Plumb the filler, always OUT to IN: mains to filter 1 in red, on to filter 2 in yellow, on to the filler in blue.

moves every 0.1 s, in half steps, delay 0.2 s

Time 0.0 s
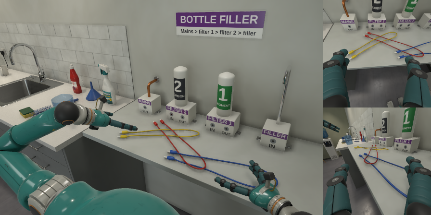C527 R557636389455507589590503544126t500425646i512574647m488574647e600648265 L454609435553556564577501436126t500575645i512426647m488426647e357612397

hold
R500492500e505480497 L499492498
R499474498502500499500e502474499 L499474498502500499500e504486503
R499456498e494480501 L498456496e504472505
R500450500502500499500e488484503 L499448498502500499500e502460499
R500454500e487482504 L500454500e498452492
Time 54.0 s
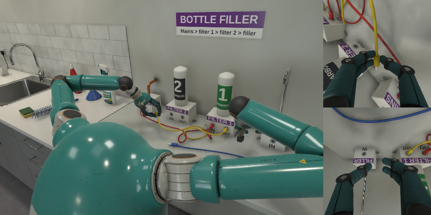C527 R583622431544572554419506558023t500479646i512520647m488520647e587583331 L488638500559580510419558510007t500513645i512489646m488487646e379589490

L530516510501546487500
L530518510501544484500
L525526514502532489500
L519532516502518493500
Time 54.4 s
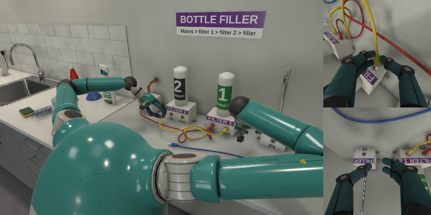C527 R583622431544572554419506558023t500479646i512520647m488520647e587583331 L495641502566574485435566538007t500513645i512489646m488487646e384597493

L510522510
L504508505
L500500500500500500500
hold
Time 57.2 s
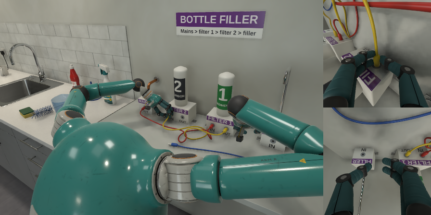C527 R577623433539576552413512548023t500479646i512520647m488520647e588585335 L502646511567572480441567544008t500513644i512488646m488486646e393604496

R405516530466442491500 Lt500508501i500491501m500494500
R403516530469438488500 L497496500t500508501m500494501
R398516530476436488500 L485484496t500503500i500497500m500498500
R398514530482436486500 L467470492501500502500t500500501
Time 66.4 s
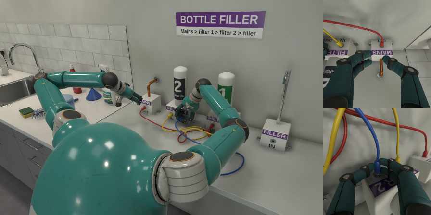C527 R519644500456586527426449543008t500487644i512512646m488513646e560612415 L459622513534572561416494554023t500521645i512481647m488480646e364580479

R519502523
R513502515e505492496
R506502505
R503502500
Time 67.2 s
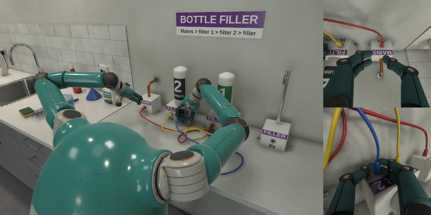C527 R519644501457586529426449544008t500487644i512512646m488513646e561612414 L459622514534572561416494554023t500521645i512481647m488480646e364580479

Rt500529482i500476487m500475487
R502502499t500516492i500488494m500487494
Rt500499499i500502499m500501499
Rt500492502i500507501m500506501
Rt500491502i500508501m500506501
R502498499t500492502i500507501m500506501
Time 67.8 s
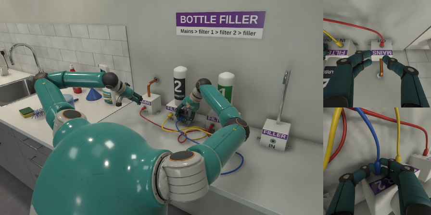C527 R520644501457586529426449544011t500486644i512514646m488515646e561612413 L459622514534572561416494554023t500521645i512481647m488480646e364580479

R503480488t500497500i500503500m500504500
R505460474503500498500t500500499i500500499m500501500
R501452457518494487500t500501500i500499500
R490456446533488473500t500501500m500499500
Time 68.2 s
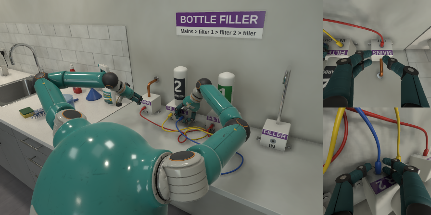C527 R520642499458586529426449544025t500478646i512521647m488521647e564611411 L459622514534572561416494554023t500521645i512481647m488480646e364580479

R479468438545482460500 L500500500
R471480437550480450500
R464488435550476446500
R461488430546472441500
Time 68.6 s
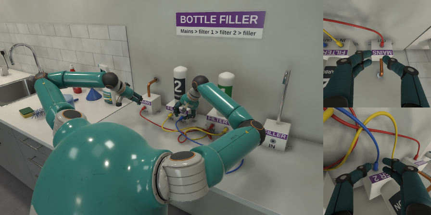C527 R518634487475584548412460524024t500479645i512520647m488520647e574608401 L459622514534572561416494554023t500521645i512481647m488480646e364580479

R459490421539466442500
R456492413530460443500
R454496407521454447500
R451498407510452453500e500458503
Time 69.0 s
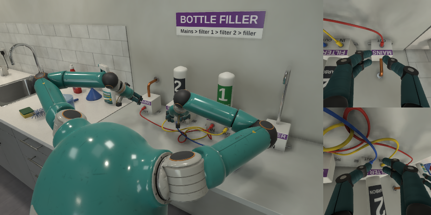C527 R510631472496571570400498496023t500479645i512520647m488520647e577604397 L459622514534572561416494554023t500521645i512481647m488480646e364580479

R463500426498460464500
R473500453491472477500e487512517
R480502470488480484500e465622533
R483502473489484486500e421704548
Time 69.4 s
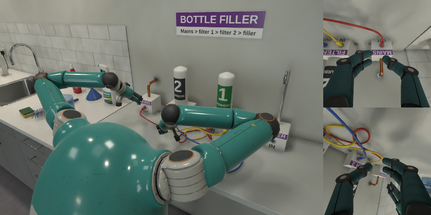C527 R501631455496569573410529467023t500479645i512520647m488520647e576600399 L459622514534572561416494554023t500521645i512481647m488480646e364580479

R488502474488486487500e407676539
R487504469485484486500e439572528
R478506457472474479500e479470533
R472510446457464472500e496414538
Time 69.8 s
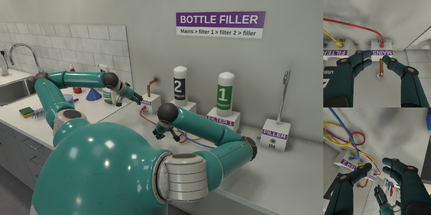C527 R498631449494576565419534452023t500479645i512520647m488520647e562630407 L459622514534572561416494554023t500521645i512481647m488480646e364579479

R472510446445462473500e499394536
R473514450442464478500e496398528
R474514455441464484500e491410522
R476516461444466489500e487424517
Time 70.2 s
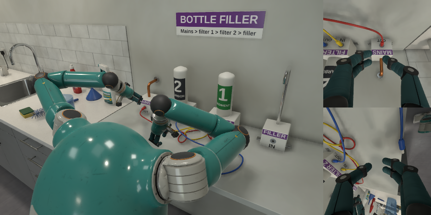C527 R492634437496593536441527424023t500479645i512520647m488520647e561610414 L459622514534572561416494554023t500521645i512481647m488480646e364580479

R484528472460476492500e492454509
R493536483478488497500e497482502
R497524492492494499500e502496499
hold
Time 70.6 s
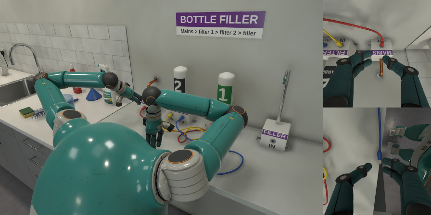C527 R488639429500600502459502409023t500479645i512520647m488520647e559599416 L459622514534572561416494554023t500521645i512481647m488480646e364580479

hold
hold
R504514499500504500500e510492493
R509528498500506500500e516488488
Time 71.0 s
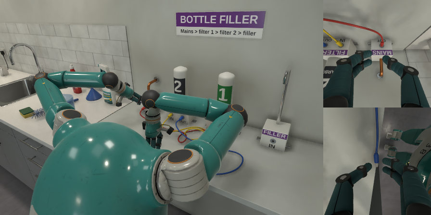C527 R487641429500600500461500408023t500479645i512520647m488520647e559599416 L459622514534572561416494554023t500521645i512481647m488480646e364580479

R509540498e514502489
R506544498500504500500
R502536499
R500524500t500504500i500496500m500495500
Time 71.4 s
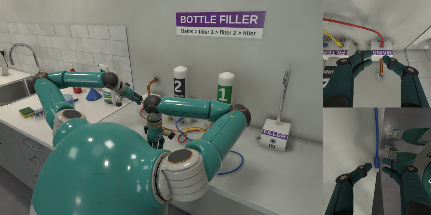C527 R489650428500600500457500410023t500479645i512520647m488520647e561600414 L459622514534572561416494554023t500521645i512481647m488480646e364580479

R500514500t500505500i500495500
R500508500t500505500i500495500m500494500
Rt500505500i500495500m500494500
Rt500505500i500495500m500494500
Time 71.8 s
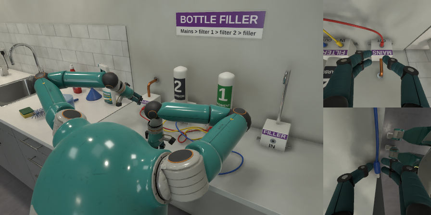C527 R489652429500600500457500410015t500483645i512516647m488516647e561602414 L459622514534572561416494554023t500521645i512481647m488480646e364580479

Rt500499500i500495500m500500499
Rt500499500i500494500
Rt500509497i500495498m500492497
Rt500523490i500486493m500480493
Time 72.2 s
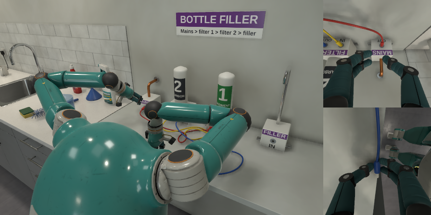C527 R489652429500600500457501410012t500484646i512512647m488515647e561602414 L459622514534572561416494554023t500521645i512481647m488480646e364580479

Rt500534480i500477487m500472487
Rt500535477i500473484m500471484
Rm500471484
Rt500534478
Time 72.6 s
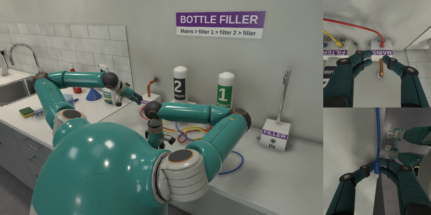C527 R489653429500600500457501410008t500487645i512511646m488512647e561602414 L459622514534572561416494554023t500521645i512481647m488480646e364580479

R500498500
R500480500
R507456500500502500500
R540442500502516506500
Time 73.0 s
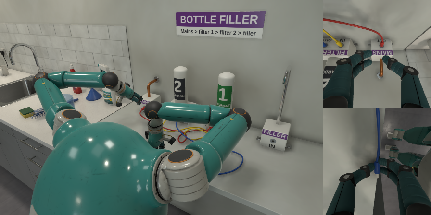C527 R489651429500600500457500410007t500487645i512511646m488512647e561601414 L459622514534572561416494554023t500521645i512481647m488480646e364580479

R576440501504530509500
R603450501504542512500
R616460502504548512500
R621472503503550515500
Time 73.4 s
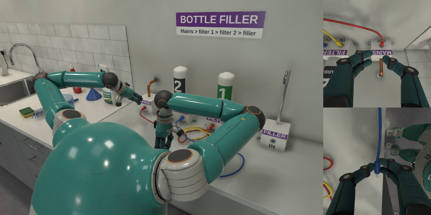C527 R503639429494600503440499420007t500487645i512511646m488512647e574596401 L459622514534572561416494554023t500521645i512481647m488480646e364580479

R621478503503550515500
R623484501502550516500
R623488501500550517500
R624494503499550518500e520490389
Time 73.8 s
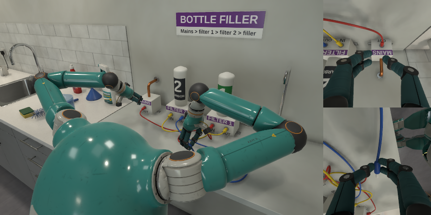C527 R529634429485598510416492447007t500487645i512511646m488512647e588596372 L459622514534572561416494554023t500521645i512481647m488480646e364580479

R624500503496548518500e510488406
R623504501496548518500
R623506501497550520500
R623510501495548521500
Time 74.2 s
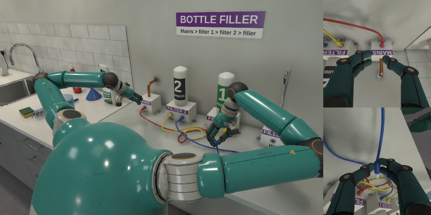C527 R555633429475596515404478481007t500487645i512511646m488512647e591594351 L459622514534572561416494554023t500521645i512481647m488480646e364580479

R623514501493548520500
R620520501491546522500
R620524501489546523500
R618528502489544523500e501514519
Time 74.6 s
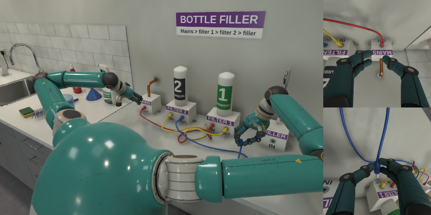C527 R581635429466591522409462516007t500487645i512511646m488512647e591595344 L459622514534572561416494554023t500521645i512481647m488480646e364580479

R610530504490540520500
R579534509492528513500
R543536515496514505500
R518524511498506501500
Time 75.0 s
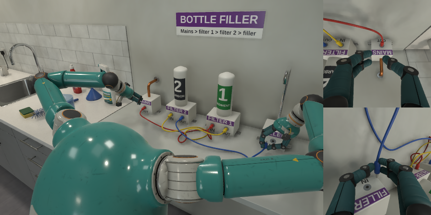C527 R603641430458587526424451542007t500487645i512511646m488512647e591600350 L459622514534572561416494554023t500521645i512481647m488480646e364579479

hold
hold
R500500500
hold
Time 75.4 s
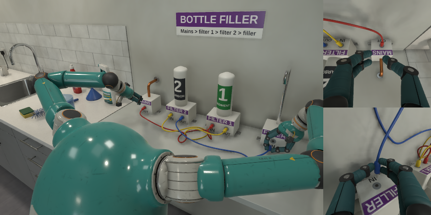C527 R606644431458587527426450545007t500487645i512511646m488512647e591601353 L459622514534572561416494554023t500521645i512481647m488480646e364579479

R502500503
R509496508
R514496512502498499500
R516498515
R515498517
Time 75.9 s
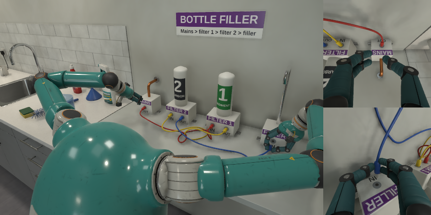C527 R607644433459587527425451544007t500487645i512511646m488512647e591602355 L459622514534572561416494554023t500521645i512481647m488480646e364579479

R512498516
R512500516
R510500517
R512500516
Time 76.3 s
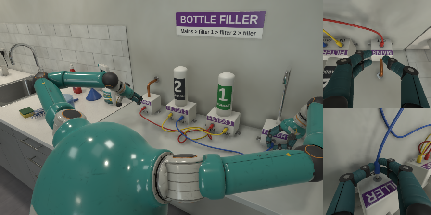C527 R610644436459587527425450544007t500487645i512511646m488512647e591602361 L459622514534572561416494554023t500521645i512481647m488480646e364579479

R514500519
R517502523
R519500529
R521500532502502496500
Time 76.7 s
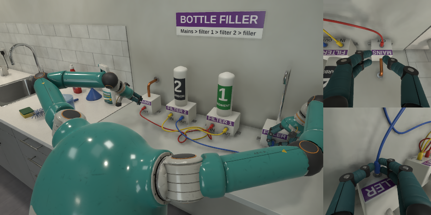C527 R612644438458587526425450544007t500487644i512511646m488512647e590602367 L459622514534572561416494554023t500521645i512481647m488480646e364579479

hold
R514500519505504496500
R508500511
R504500502
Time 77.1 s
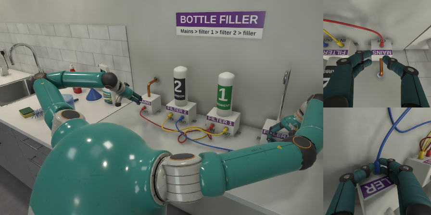C527 R612644439458587525424451544007t500487644i512511646m488512647e589602369 L458622513534572561416494554023t500521645i512481647m488480646e364579479

R500500497
R498500497
R498500497
hold
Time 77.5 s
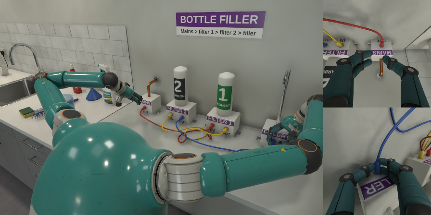C527 R612644439459587527424451544007t500487644i512511646m488512647e590603365 L459622514534572561416494554023t500521645i512481647m488480646e364579479

hold
R500500500t500532480i500475486m500472485
Rt500520489i500485492m500483492
Rt500502498i500501498m500499498
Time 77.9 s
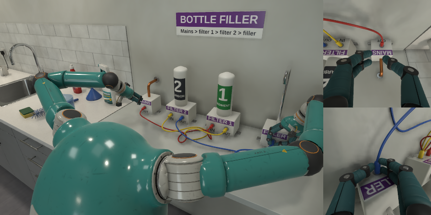C527 R612644439459587528425451544007t500487644i512511646m488512647e590603365 L459622514534572561416494554023t500521645i512481647m488480646e364579479

Rt500493501i500508500m500507500
Rt500492501i500509501m500507500
R500496497t500492501i500508501m500507500
R503480488t500497501i500503501m500503500
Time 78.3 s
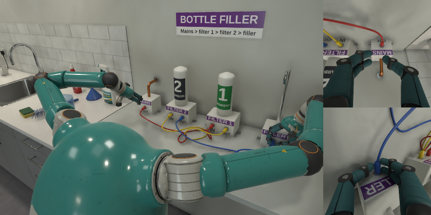C527 R612644439459587528425451544018t500482645i512517646m488517646e590603365 L459622514534572561416494554023t500521645i512481647m488480646e364579479

R505460474500500497500
R504442455502502486500t500501500m500499500e507460432
R499434438505506469500t500496500i500504500m500504500
R491438430506508458500t500487500i500513500m500513501
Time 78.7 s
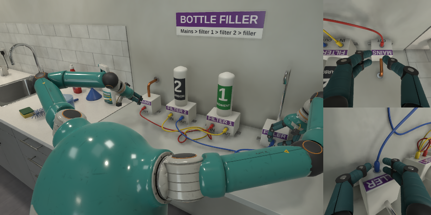C527 R613635432467590529422456545024t500479646i512520647m488520646e591598358 L459623514534572561416494554023t500521645i512481647m488480646e364580479

R485448429508508450500m500512500
R482456431508508447500
R480456433508508447500
R482462441507506455500
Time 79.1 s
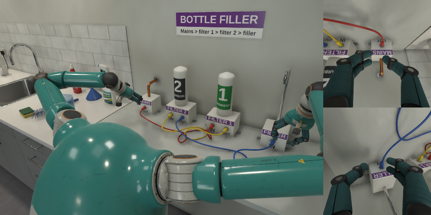C527 R611625419499594534414482548047t500467646i512532647m488531647e587585330 L459622514534572561416494554023t500521645i512481647m488480646e364580479

R486472458506504468500m500501500
R493486478503502483500
hold
R500502500500500500500
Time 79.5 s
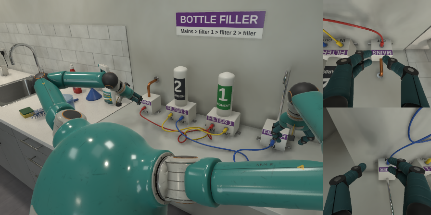C527 R609619409524590537414502552050t500466646i512533647m488533646e578575316 L459622514534572561416494554023t500521645i512481647m488480646e364580479

R500500500
hold
hold
hold
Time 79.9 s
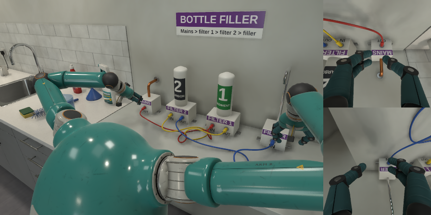C527 R608619409525590537414502552050t500466646i512533647m488533646e578575315 L459622514534572561416494554023t500521645i512481647m488480646e364580479

hold
hold
hold
hold
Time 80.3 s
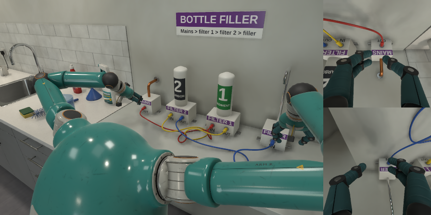C527 R609619409524590537414502552050t500466646i512533647m488533646e578575315 L459622514534572561416494554023t500521645i512481647m488480646e364580479

hold
hold
hold
